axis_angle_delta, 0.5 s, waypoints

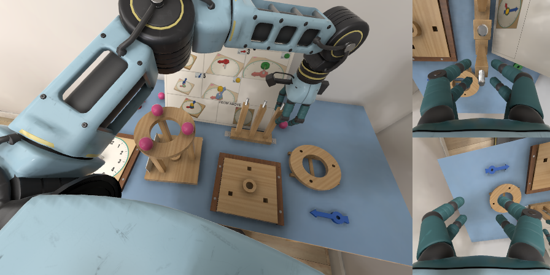R 353 -358 243, 0 0 -100, 0 100 0, 55, tips 19 -36 131, 19 36 131, -19 36 131, -19 -36 131. L 488 -82 150, 0 0 -100, 98 18 0, 32, tips 19 24 131, 19 -24 131, -19 -24 131, -19 24 131. Head 21 58. Camera 117 23 518, 49 19 -85, 36 -93 0

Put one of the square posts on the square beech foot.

right position: 0.0 0.0 0.0; gripper: 5.5; thumb: 0.0 0.0 0.0; index: 0.0 0.0 0.0; middle: 0.0 0.0 0.0; ring: 0.0 0.0 0.0
left position: 0.0 0.0 -1.1; rotation: -0.85 -0.52 0.05 0.2; gripper: 0.8; thumb: 0.0 -1.2 0.0; index: 0.0 1.3 0.0; middle: 0.0 1.3 0.0; ring: 0.0 -1.3 0.0
